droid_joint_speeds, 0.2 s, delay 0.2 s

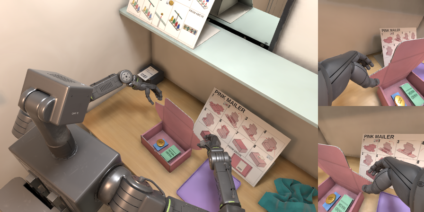R joints 33 65 -55 105 61 -24 62, 534 -221 1053, 10 69 -72, 99 -16 -1, 37, tips 13 14 105, 18 63 106, 3 64 105, -11 65 102, -23 66 92. L joints 44 27 -39 69 85 -55 5, 613 92 1055, -23 -66 -72, -94 33 0, 36, tips 12 -15 105, 18 -63 105, 3 -64 105, -10 -64 102, -23 -66 91. Torso joints 903. Base. Camera -95 -419 2052, 53 37 -77, 57 -82 0

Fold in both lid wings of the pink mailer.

[-0.01, -0.04, 0.00, -0.02, -0.04, -0.01, 0.01, 0.56, 0.000, 0.000, 0.000, 0.000, 0.000, 0.000, 0.000, 0.000, 0.000, 0.000, 0.000, 0.000, 0.000, 0.000, 0.000, -0.01, -0.02, 0.00, -0.01, -0.01, 0.01, -0.01, 0.56, 0.000, 0.000, 0.000, 0.000, 0.000, 0.000, 0.000, 0.000, 0.000, 0.000, 0.000, 0.000, 0.000, 0.000, 0.000, 0.000, 0.000, 0.000, 0.00]
